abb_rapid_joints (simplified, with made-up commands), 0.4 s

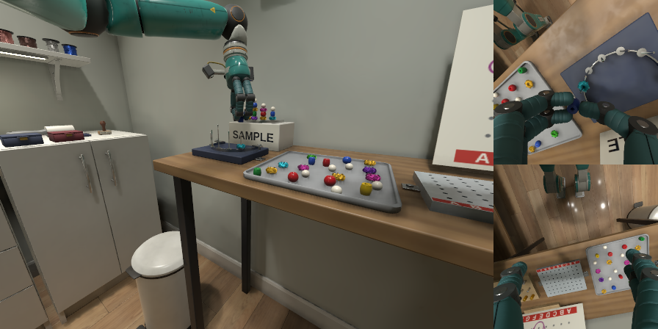R joints 144 40 -70 100 120 -98 6, 370 41 1045, 0 0 -100, 0 100 0, 126, tips 0 -75 146, 12 74 147, -12 74 147. L joints 83 97 -46 92 -68 96 84, 478 413 898, -10 -21 -97, 44 87 -23, 5, tips 0 12 129, 12 -11 130, -12 -11 130. Torso joints 356. Base. Camera 157 66 924, 67 68 -28, 71 -70 0
T_ROB_R: MoveAbsJ [144.3,40.2,-69.8,99.9,120.1,-98.1,6.0], v10, fine, tool0;
T_ROB_R: g_MoveTo 126.1;
T_ROB_R: Set_thumb [0.0,-74.9,145.6];
T_ROB_R: Set_index [11.5,73.6,146.7];
T_ROB_R: Set_middle [-11.5,73.6,146.7];
T_ROB_L: MoveAbsJ [83.4,96.6,-46.3,91.6,-67.9,96.0,84.0], v10, fine, tool0;
T_ROB_L: g_MoveTo 5.3;
T_ROB_L: Set_thumb [0.0,11.8,128.8];
T_ROB_L: Set_index [11.5,-10.5,130.3];
T_ROB_L: Set_middle [-11.5,-10.8,130.4];
Set_torso [355.9];
Set_base [0.0,0.0,0.0];

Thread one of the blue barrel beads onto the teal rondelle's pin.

T_ROB_L: MoveAbsJ [80.3,96.0,-47.3,92.1,-68.9,92.2,82.9], v80, fine, tool0;
T_ROB_L: g_MoveTo 2.9;
T_ROB_L: Set_thumb [0.0,11.3,128.4];
T_ROB_L: Set_index [11.5,-9.1,130.6];
T_ROB_L: Set_middle [-11.5,-10.2,129.8];
